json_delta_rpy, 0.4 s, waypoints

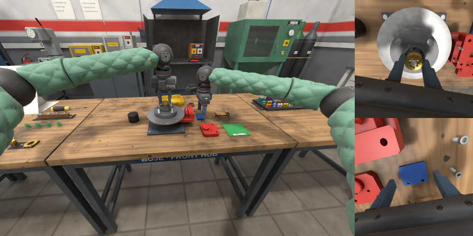R 798 -217 43, 0 0 -100, 100 0 0, 78. L 754 -9 139, 0 0 -100, -23 -97 0, 35. Base. Head -6 31. Camera 153 -11 410, 85 -9 -53, -10 -99 0

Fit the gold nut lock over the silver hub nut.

{"right": {"position": {"x": 0.2, "y": 0.2, "z": -0.2}}, "left": {"position": {"x": 0.2, "y": 0.1, "z": -0.5}, "rotation": {"roll": 0.1, "pitch": 0.1, "yaw": 0.0}, "grip": 0.45}}
